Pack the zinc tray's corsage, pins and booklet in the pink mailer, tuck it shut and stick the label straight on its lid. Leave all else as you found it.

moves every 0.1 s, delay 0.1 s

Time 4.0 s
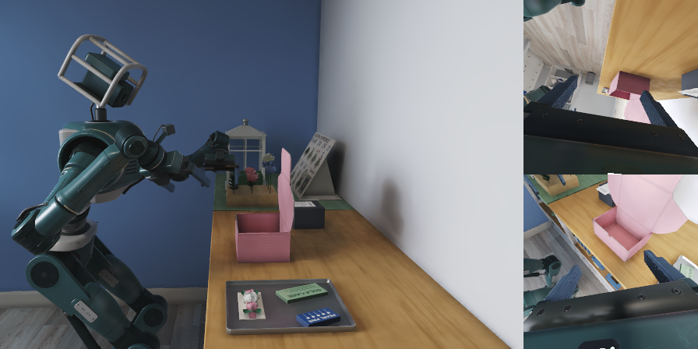C510 R454564552551560561585477452110e371582511 L462584666507566425599502511110e410586751

hold
R500498500 L500498500
R500492500e500492500 L500492500e500492500
R500483500e500483500 L500483500e500483500
R500476500e501477500 L500476500e501477500
R500474500e502476499 L500474500e502476500
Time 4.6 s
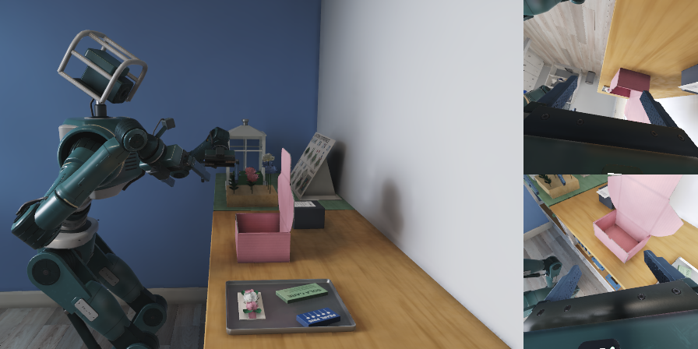C510 R454559552551560561585477452110e372578510 L462579666507566425599502511110e410583751

R500475500e501477499 L500476500e501478500
R500477500e500478500 L500478500e500479500
R500479500e499479500 L500479500e500479500
R500480500e499479500 L500479500e500479500
R500480500e500480500 L500479500e500479500
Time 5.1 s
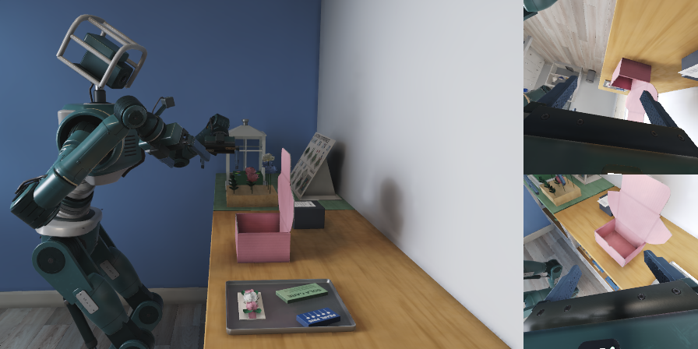C510 R454546552551560561584477451110e372566510 L462567666507566425599502511110e411571751

R500483500e499482501 L500483500e498481500
R500490500e497488502 L500490500e497486501
hold
hold
hold
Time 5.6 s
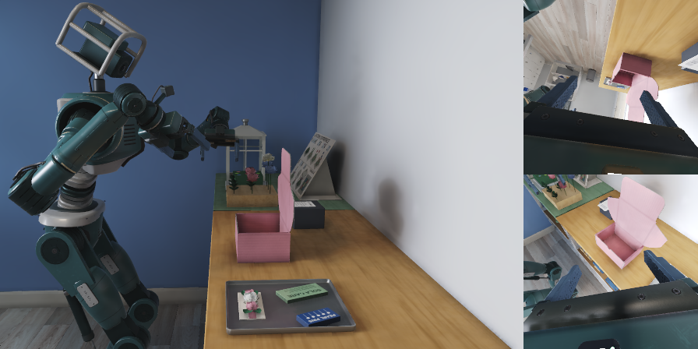C510 R454540552551560561584477452110e371559511 L462561666507566425599502511110e410563751

hold
hold
R500500500 B500499500
B500495500
B501490500
B501485499
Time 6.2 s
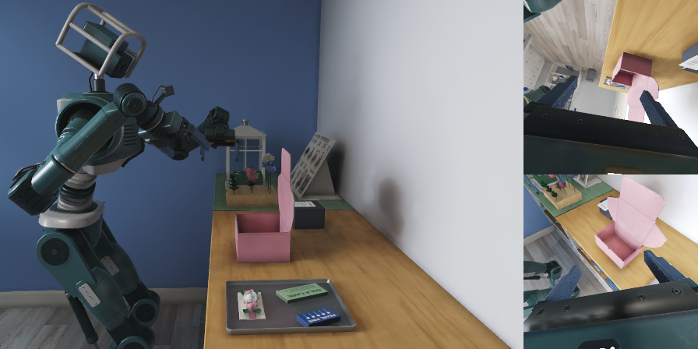C510 R454540552551560561585477452110e372559510 L463561665507566425599502511110e410563750

B501481499
B501477499
B501474500
B502470499
B502467499
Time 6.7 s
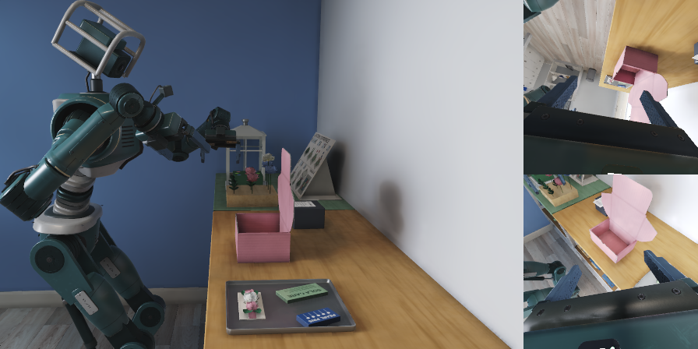C510 R456540540551560561584477451110e373559500 L464561654507566425599502511110e412563740

B502464499
B502463499
B502462499
B502461499
B502461499
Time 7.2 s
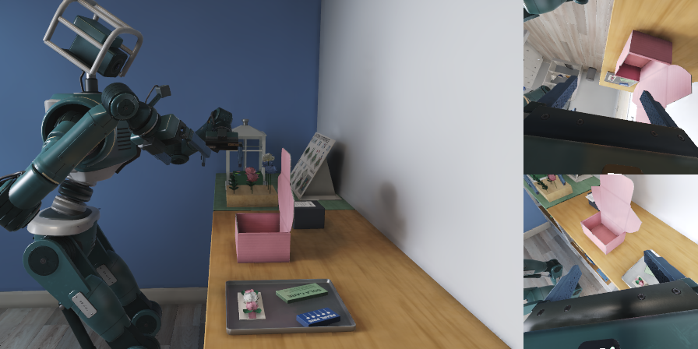C510 R458540520552560561584477451110e375559481 L467561634507566425599502511110e415563721

B502462498
B502464498
B502466499
B502468499
B502471499
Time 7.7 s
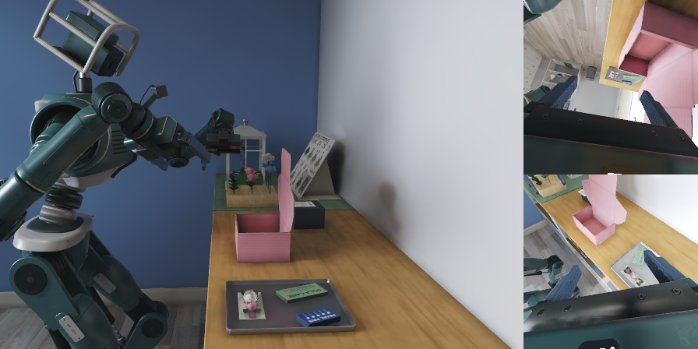C510 R460540501552560561584477451110e377559461 L470561614506566425599502510110e418563701

B502476499
B501480500
B501484500
B500488500
B500492499
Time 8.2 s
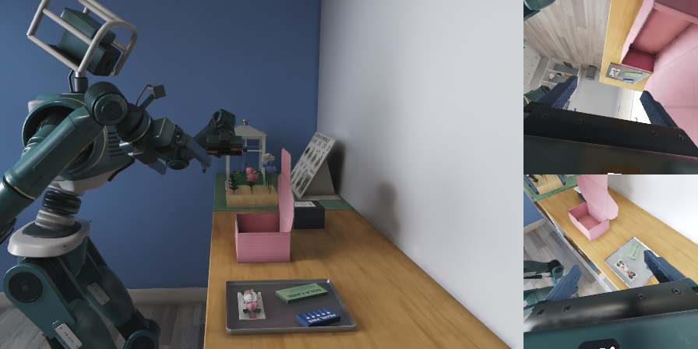C510 R462540489552560561584477450110e378559449 L472561603506566425599502510110e420563689

hold
hold
hold
hold
hold
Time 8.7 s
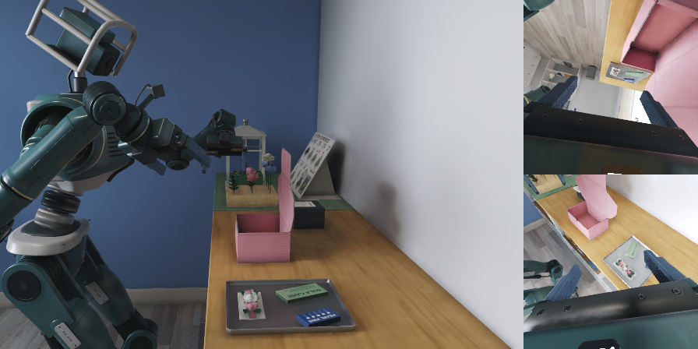C510 R462540488552560561584477450110e378559447 L472561602506566425599502510110e421563687

R505507500502501498460 L497500503496501504460
R512515502504503496460 L493500506492501509460
R520525503506505493460 L488499510487502515460
R528533504507507492500 L484498514482502520460
R535539507508509491500 L483496517477501525460
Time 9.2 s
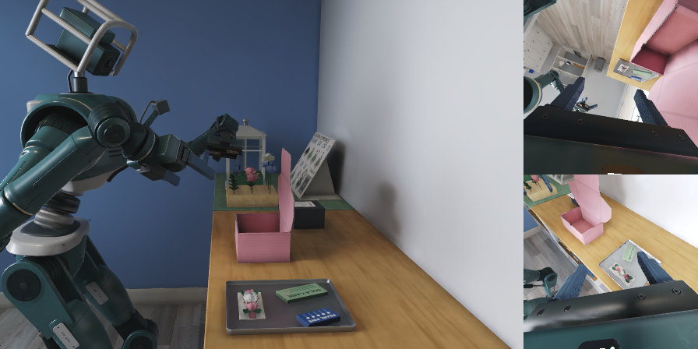C510 R468548489559552562580475445084e376564450 L468560604495555416598518506082e417565688

R540542509509510492500 L484494518474500528460
R543542511508510494500 L488491518473498529460
R545542513506510497500 L492489518473496529466
R547540515505510500500 L497488516474493529500
R547538516504510504500 L502488515475492529500
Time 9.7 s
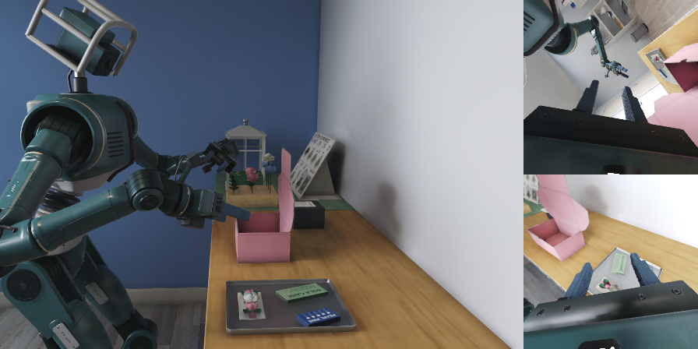C510 R489570495573538557567476430067e377574456 L461556614484503401577562489037e403574690

R547538516502510509500e542501500 L507488514476491529500
R547538516501509514500e550505506 L512489514476489529500
R547538516499510520500e559507514 L516489513477488530500
R544539516496511525500e564507522 L520490512479487531500
R538539515494511526500e562505528 L523492512481487531500
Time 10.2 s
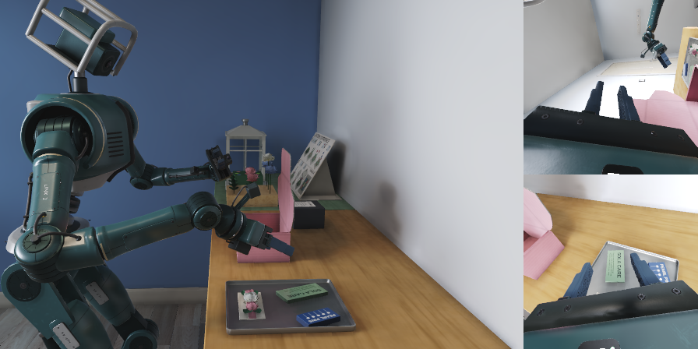C510 R513590505571554545558492419067e400576458 L467550621513459410541585467026e388582688

R530537513493511525500e556502531 L526495512482486532500
R519530509493509521500e542500526 L528498511484485532500
R511522506494506515500 L529500510486484533500
R505512502497503507500 L528503510488484532500
L526505509490484531500
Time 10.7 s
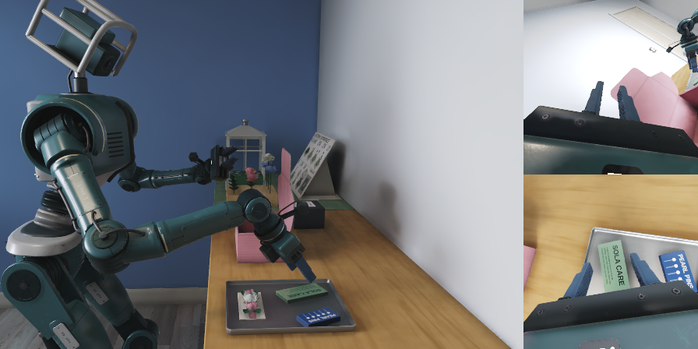C510 R525605510552581528547500412067e425577472 L481548627561456434502584446026e377584687

L523509509493484530500
L520511509495484530500
R500500500 L515515510496485530500
L511517511497486532500
L506519512497488534500
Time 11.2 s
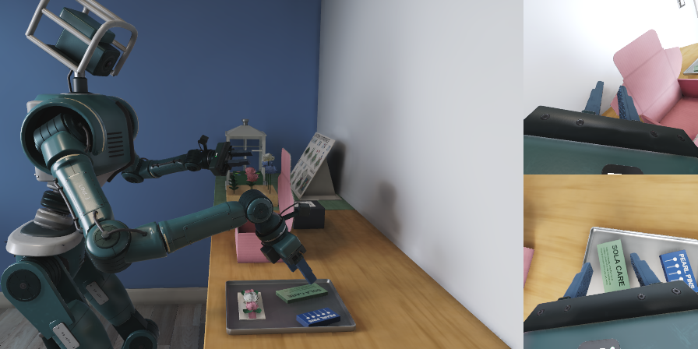C510 R525606510552581527546500411067e426577473 L491554632591492460476569432026e379577693

L502520513497491534500
L497520512497496532500
L494517511496500529500
L492514509495504526500
L490510507494506523500
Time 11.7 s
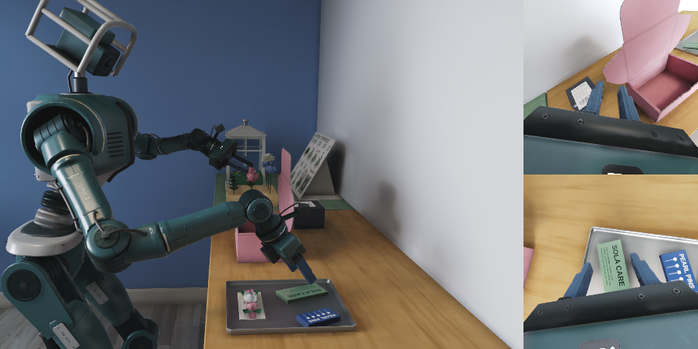C510 R525606510552581527546500411067e426577473 L491564638585541467450543425026e388557704

L489508506493508521500
L488506506492510519500
L488504505491511517500
L489502505491510515500
L490501503492508511500
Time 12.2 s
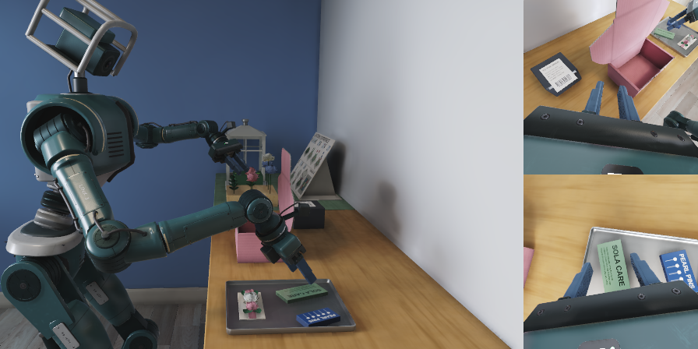C510 R525605510552581527546500411067e426577473 L485567642560561448428511431026e388546707

L493500502494506507500
L496500501497504503500
hold
L500501500
hold
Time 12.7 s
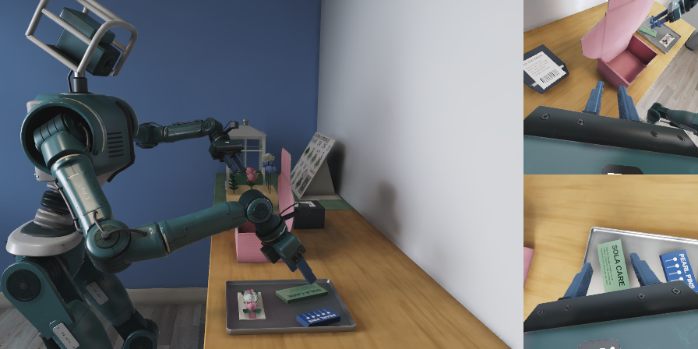C510 R525605510552581527546500411067e426577473 L482567642550561439423500437026e387546708

R500501500
R503505502
R507512504500501501500
R512519507
R515524509
R513521508
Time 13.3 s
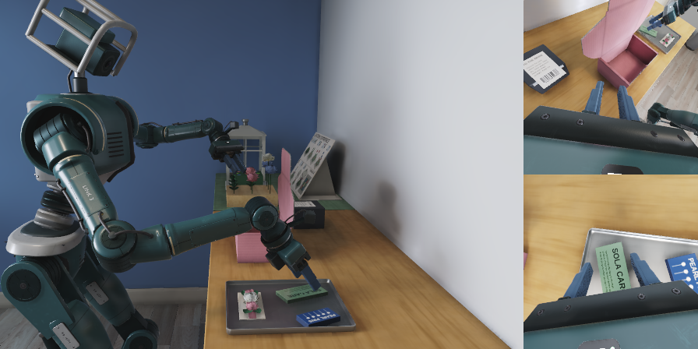C510 R529611512552581527545500411067e428578476 L482567643550561439423500436026e387546707

R508514505
R504506502
hold
R500502500500500500473
hold
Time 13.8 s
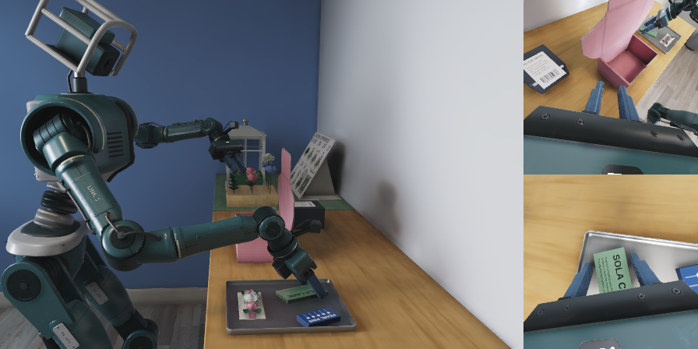C510 R532616514552581526545500411067e431579480 L482567642550561439423500436026e387546707

hold
hold
hold
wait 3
R500494500
R500483501
